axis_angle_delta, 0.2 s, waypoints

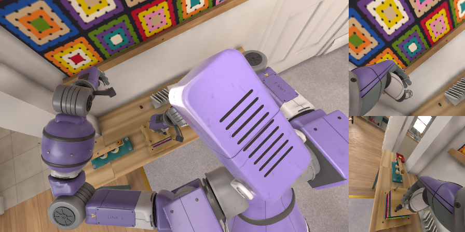R 369 194 172, 0 0 -100, 51 86 0, 0, tips 16 45 124, 24 53 125, 6 50 125, -10 43 56. L 528 297 400, 17 0 -98, -98 9 -17, 11, tips 14 -34 124, 23 -60 125, 7 -60 125, -10 -40 66. Base. Camera 108 123 926, 37 0 -93, -40 -90 -16

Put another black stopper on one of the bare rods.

right position: 0.0 -0.3 0.6; rotation: 0.89 0.46 0.02 0.7; thumb: 0.0 0.2 -0.1; index: -0.1 -0.2 -0.1; middle: 0.0 -0.2 -0.1; ring: 0.0 -0.2 0.4
left position: 0.2 0.0 -0.9; rotation: -0.01 0.05 1.00 0.5; gripper: 2.4; thumb: 0.1 0.8 0.0; index: 0.0 -0.8 0.0; middle: -0.1 -0.8 -0.1; ring: 0.0 -0.1 -0.1
base: 0.0 0.0 0.0
